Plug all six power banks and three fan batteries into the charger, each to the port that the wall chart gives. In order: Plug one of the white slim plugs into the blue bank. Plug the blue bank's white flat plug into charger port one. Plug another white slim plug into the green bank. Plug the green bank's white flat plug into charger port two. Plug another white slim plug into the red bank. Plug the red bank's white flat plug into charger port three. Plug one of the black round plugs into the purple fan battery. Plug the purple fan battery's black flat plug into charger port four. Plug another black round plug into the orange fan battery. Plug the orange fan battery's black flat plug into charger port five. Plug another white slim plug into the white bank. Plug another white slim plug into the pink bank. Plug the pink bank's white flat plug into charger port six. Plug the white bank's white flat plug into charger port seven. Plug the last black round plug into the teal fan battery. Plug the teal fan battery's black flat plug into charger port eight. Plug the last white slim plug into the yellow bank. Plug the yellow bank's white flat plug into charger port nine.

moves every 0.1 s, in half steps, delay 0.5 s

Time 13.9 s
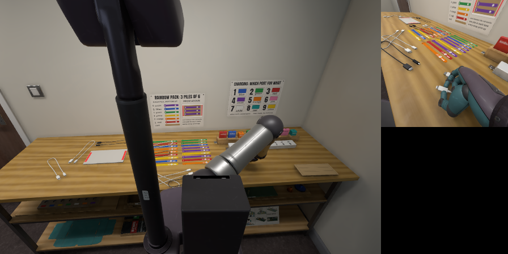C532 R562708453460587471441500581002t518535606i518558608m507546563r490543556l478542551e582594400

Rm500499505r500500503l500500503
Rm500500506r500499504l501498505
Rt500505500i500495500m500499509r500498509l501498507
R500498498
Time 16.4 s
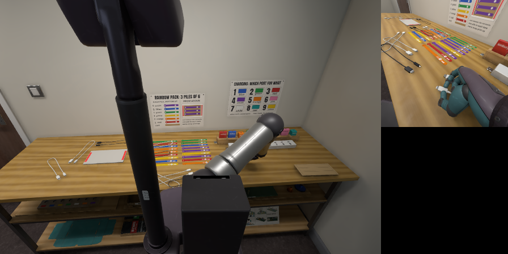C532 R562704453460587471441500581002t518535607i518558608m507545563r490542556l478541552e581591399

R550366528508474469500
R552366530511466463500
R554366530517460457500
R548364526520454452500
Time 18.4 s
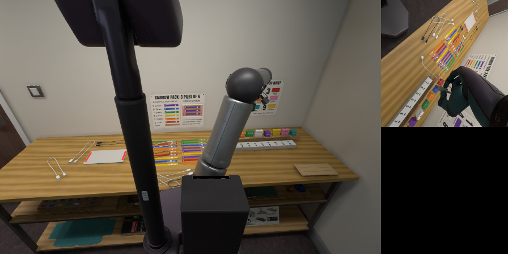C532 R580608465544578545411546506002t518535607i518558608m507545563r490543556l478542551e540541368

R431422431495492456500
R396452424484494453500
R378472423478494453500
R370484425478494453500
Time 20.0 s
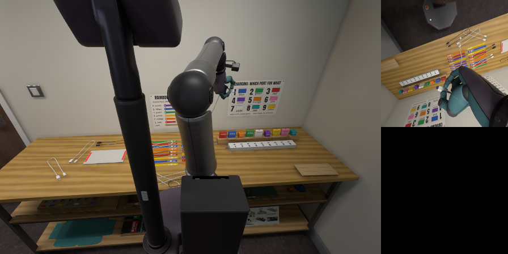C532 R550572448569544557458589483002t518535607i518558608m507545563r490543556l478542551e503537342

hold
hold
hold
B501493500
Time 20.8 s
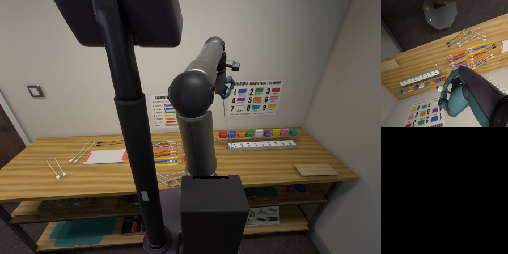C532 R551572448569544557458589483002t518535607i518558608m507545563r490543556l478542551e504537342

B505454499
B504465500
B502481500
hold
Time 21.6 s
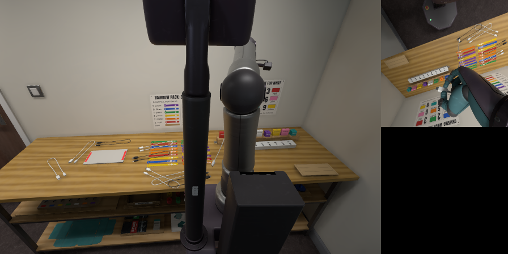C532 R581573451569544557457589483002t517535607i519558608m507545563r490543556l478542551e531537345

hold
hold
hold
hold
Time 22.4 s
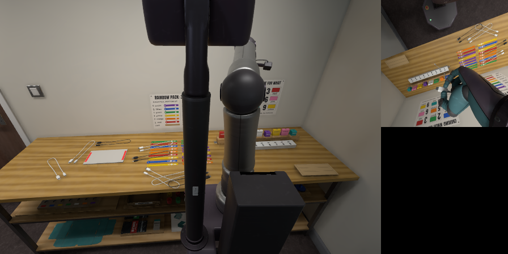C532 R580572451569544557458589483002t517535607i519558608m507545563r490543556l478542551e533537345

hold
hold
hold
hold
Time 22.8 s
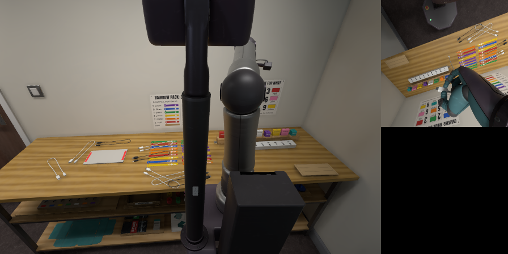C532 R580572451569544557458589483002t517535607i519558608m507545563r490543556l478542551e533537345

hold
hold
hold
R504526502
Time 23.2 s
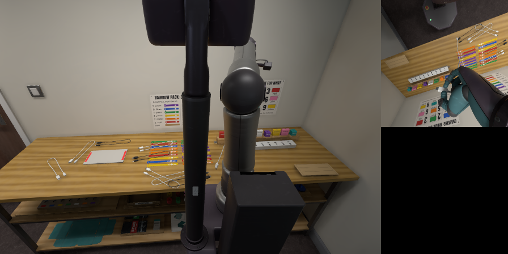C532 R580572451569544557458589483002t517535607i519558608m507545563r490543556l478542551e533537345

R504554506
R506592520502498498500
R505616534502498496500
R504630552504496494500
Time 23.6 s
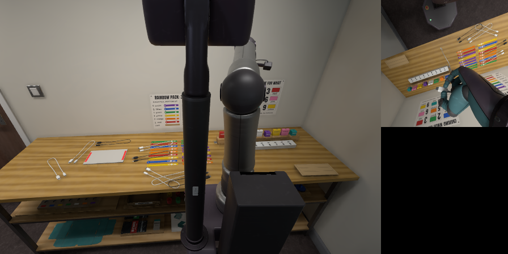C532 R580572451569544557458589483002t517535607i519558608m507545563r490543556l478542551e533537345

R501632568504492494500
R500628580504488496500
R499624588504484500500
R499620592506480504500
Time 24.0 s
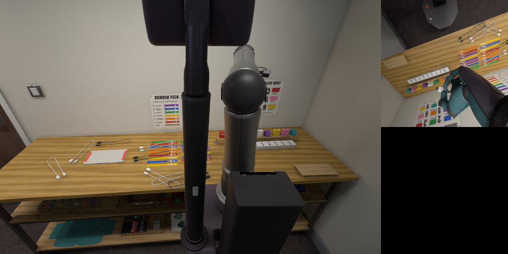C532 R581581453569543557458589483002t517535607i519558608m507545563r490543556l478542551e533537346

R499618594507474510500e600520597
R499616596505470518500
R501614596506466524500
R504612598506466528500t503518489
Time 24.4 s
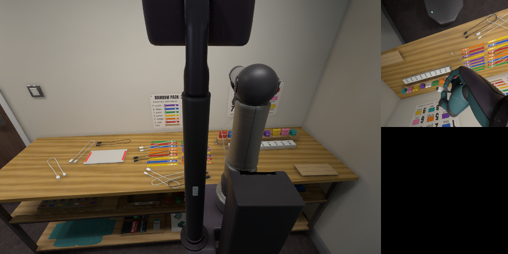C532 R581602464569540561462591483002t517535607i519558608m507545563r490543556l478542551e543536354

R504610600506468532500
R504610600509474535500
R504608602509480541500
R504608604510488549500
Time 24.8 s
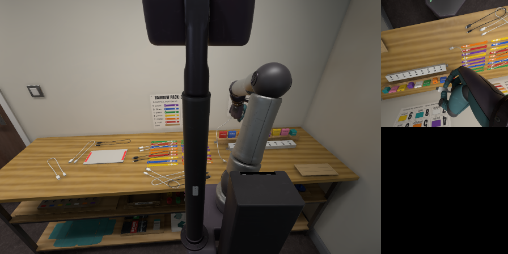C532 R580621480558542570460589480002t517535607i519558608m507545563r490543556l478542551e558538369

R504604604510494555500
R504596600509500564500
R505586592507506570500
R504576582506508574500
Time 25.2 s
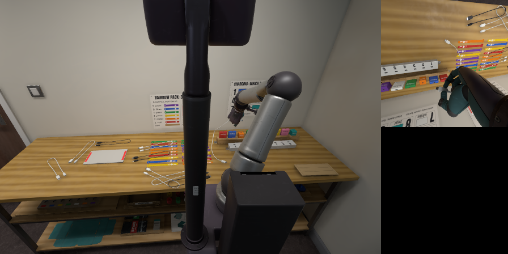C532 R580639496538548579449582475002t517535607i519558608m507545563r490543556l478542551e577548384

R506568576506510576500
R506564572508512578500
R503560568508514578500
R502554556509512567500
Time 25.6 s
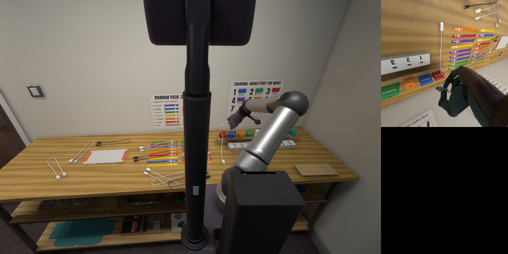C532 R579655513520553582427564476002t517535607i519558608m507545563r490543556l478542551e597568398

R501544544508512556500
R502528526507508536500
hold
R498504504
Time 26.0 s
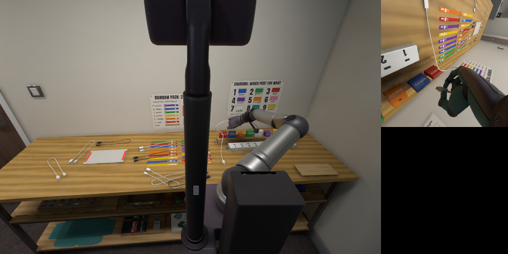C532 R579666525501555583406529482002t518535607i519558608m507545563r490543556l478542551e610597405

hold
hold
hold
hold
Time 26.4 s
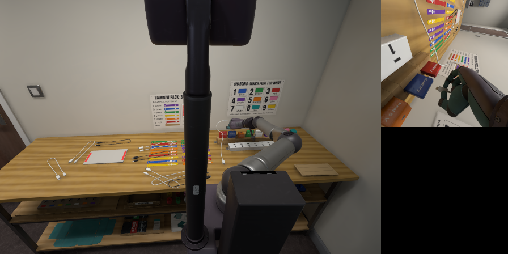C532 R579673533491551585401502488002t518535607i519558608m507545563r490543556l478542551e613619408

hold
R498498496
R496496496
hold
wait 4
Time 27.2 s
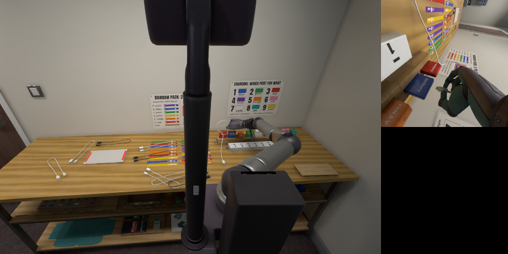C532 R579674533490551586401500489002t518535607i519558608m507545563r490543556l478542551e613622409

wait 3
R510506495500504502500
R518514495500506502500
R518518495500506502500
R512514495
R504510498
R502506498
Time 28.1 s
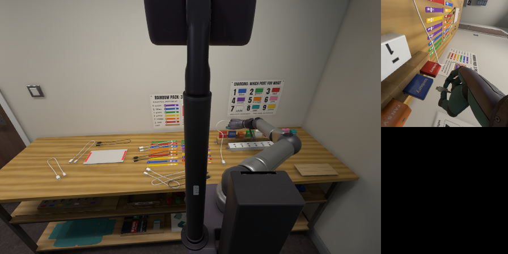C532 R578673533490551586401500489002t518535607i519558608m507545563r490543556l478542551e613621408

R500506498
R498506498
R498506498
R498506498t504519489
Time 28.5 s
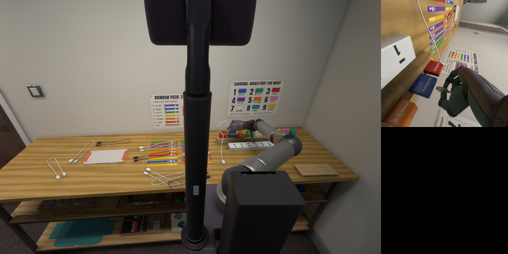C532 R581676532492551586400499491002t518535607i519558608m507545563r490543556l478542551e614623407

R500506496
R500508496
hold
hold
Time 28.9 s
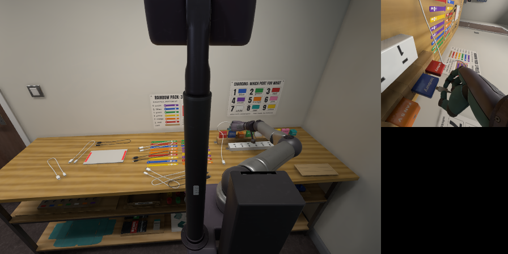C532 R581677532492550586400499492002t518535607i519558608m507545563r490543556l478542551e614624407

hold
R500506498499500508500
R502506498498500520500
R504508498498500526500
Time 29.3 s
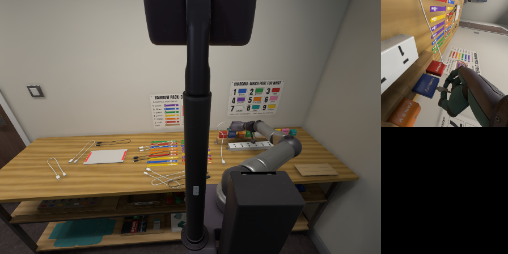C532 R581677532492550586400499492002t518535607i519558608m507545563r490543556l478542551e614624407

R504508498498500524500
R500508498499500510500
R496508498501500486500
R490506497504500468500
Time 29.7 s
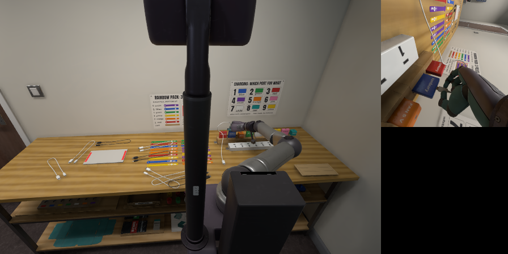C532 R581677532491550586400497492002t518535607i519558608m507545563r490543556l478542551e614625407

R488508495503500456500
R490506495503500460500
R494506496502500472500
R498506496500500494500
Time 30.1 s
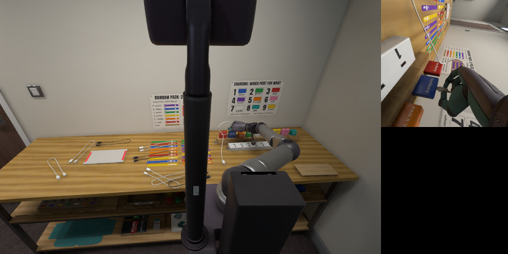C532 R582677532486550586401486492002t517535607i519558608m507545563r490543556l478542551e613630408

R504506498497500516500
R508506497497500534500
R510508499497500544500
R510508497497500540500
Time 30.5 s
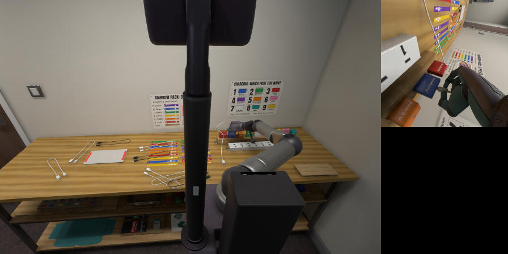C532 R581678532497550587401507492002t517535607i519558608m507545563r490543556l478542551e614622408

R506510498498500528500
R500508498498500506500
R494508498501500482500
R490506497503500466500
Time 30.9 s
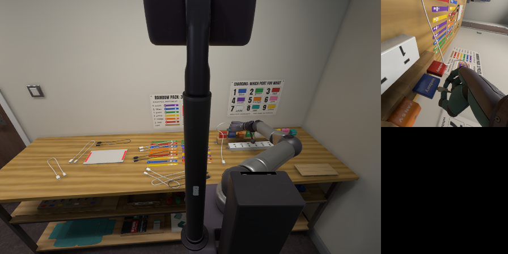C532 R581678532493550586400499492002t517535607i519558608m507545563r490543556l478542551e614623407

R490506497505500458500
R492506497503500462500
R494506496
R498506496500500494500
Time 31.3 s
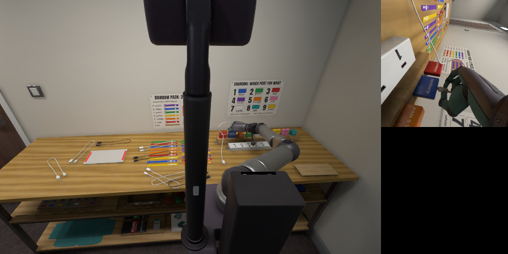C532 R582678532486550586401486493002t517535607i519558608m507545563r490543556l478542551e613630407

R502506498499500514500
R504508498498500522500
R504508498
hold
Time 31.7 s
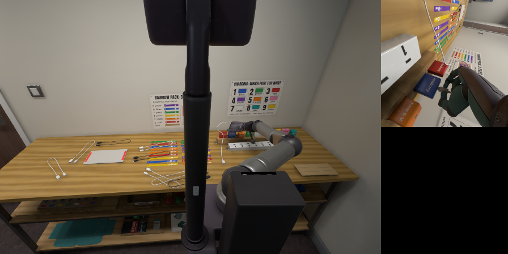C532 R581678532496550587400506492002t517535607i519558608m507545563r490543556l478542551e614623407

hold
R500506498
hold
hold
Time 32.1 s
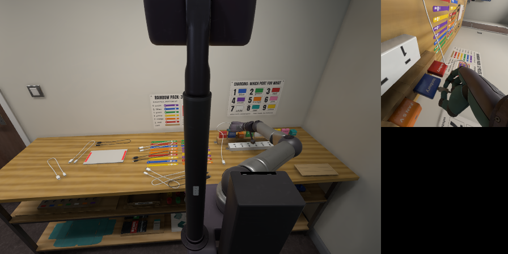C532 R581678532494550586400501493002t517535607i519558608m507545563r490543556l478542551e614624407

R500494498
R500490498
hold
R498492496
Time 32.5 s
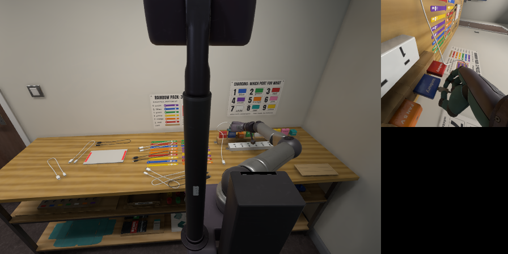C532 R581678532493550586400498493002t517535607i519558608m507545563r490543556l478542551e614625407

hold
hold
hold
hold
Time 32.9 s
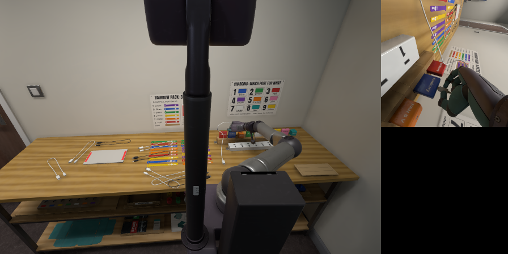C532 R581678532493551586400498493002t519534607i519558608m507545563r490543556l478542551e614625407

R498506498
R498512498
R498512498
hold
hold
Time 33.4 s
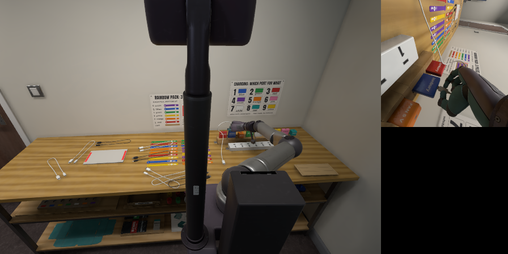C532 R581677532493550586400498493002t519534607i519558608m507545563r490543556l478542551e614624407

hold
R498504498t503515492i503486491
R498498498t501505497i501495497
Rt500499500i500501500
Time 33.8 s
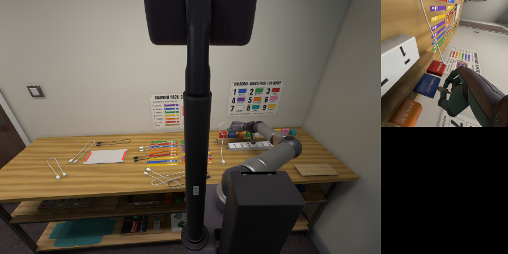C532 R582678532493550586400498493002t518534607i519558608m507545563r490543556l478542551e614625407

Rt500497500i500503500
R498492498504500500500t500495500i500505500
R498486498510500499500t500495501
R500480500512500499500t500498500i499504500m500500501r500500501
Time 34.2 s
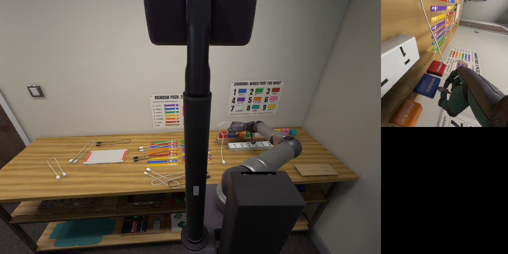C532 R582678532493550586400498493002t518534607i518558608m507545563r490543556l478542551e614625407

R500480500512500499500m500499505r500497503l500499501
R498484500510500497500t500501499i500501500m500499506r500498506l501498505
Rm499500506r500499504l501498504
Rm499500506r500500506l501499506
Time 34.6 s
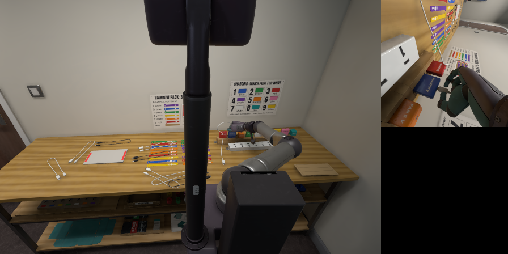C532 R581678532493550586400499492007t518531607i518561608m507545563r490543556l478542551e614625407

Rm500500505
Rr500500504l500499504
Rl500500502
Rt500505500i500494500m500500501l500500501
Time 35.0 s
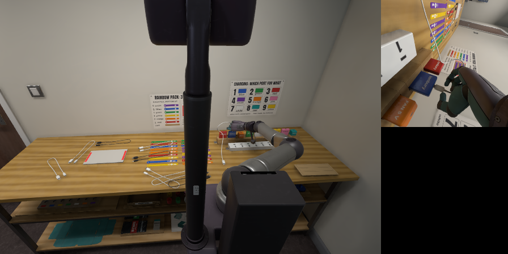C532 R581675533493544589400500492009t518530607i518564608m507544568r490540560l478540554e615626405

hold
Ri500494500
Ri501494500
Rt500499499i501497498
R500498500t500505496i501493495m500500497r500500498l500500498
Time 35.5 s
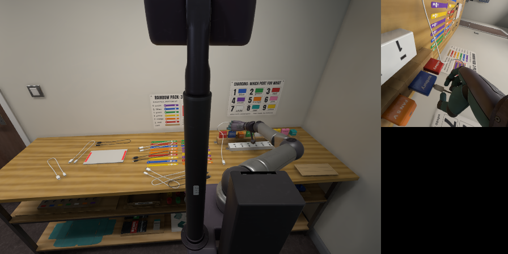C532 R581675533493544590400500492009t518530606i518564608m507544574r490540565l479539559e615626405

Rt501509494i502491493r500500497l501500497
Rt501510495m500500497
R498498498t501509496i502492496m500500497r500500497l501501497
Rt501509496i501490496m500500497r500500497
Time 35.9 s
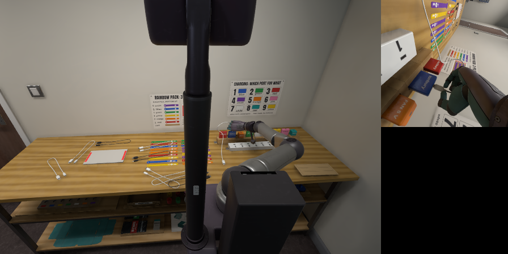C532 R581675533493544590400500492002t518534607i518558609m507544574r490540566l479539559e615626405

Rt501511494i501488494m500500497l500500498
Rt502513493i502487492m500500497r500500497l500500498
R498500498t502511494i503489493m500500497l500500498
R498504498t501508496i502492495m500500497r499501497l500501498
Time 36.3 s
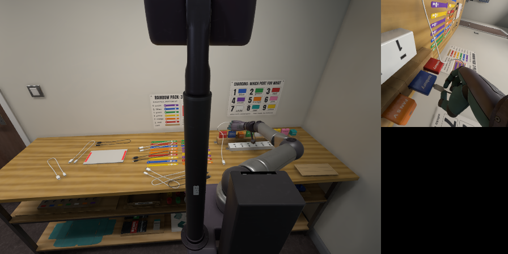C532 R581674533493544590400500492001t518534606i519557608m507544571r490540563l479539557e615626405

R500512498t501510494i500489493m500500497l500501498
R504518498500500500500t502512493i497487491m500501498
R502518498t504514493i501486491m500501498r500501499l500501499
R498520496t505516491i503484489
